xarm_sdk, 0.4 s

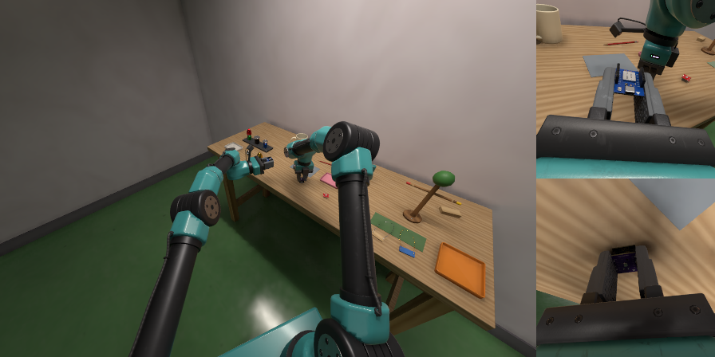R 681 -482 24, -1 0 -100, -26 -96 0, 25. L 754 -322 123, 0 -100 2, -100 0 0, 25. Camera 48 -31 660, 71 -28 -65, -37 -93 0
right.set_servo_cartesian([681.5, -481.7, 24.2, -179.9, 0.4, -15.3])
right.set_gripper_position(229)
left.set_servo_cartesian([753.7, -321.9, 122.6, 9.8, -89.1, 79.9])
left.set_gripper_position(230)

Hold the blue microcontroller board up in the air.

right.set_servo_cartesian([681.6, -481.7, 27.8, -179.9, 0.5, -15.3])
right.set_gripper_position(0)
left.set_servo_cartesian([754.2, -322.0, 122.4, 16.1, -89.2, 73.6])
left.set_gripper_position(4)
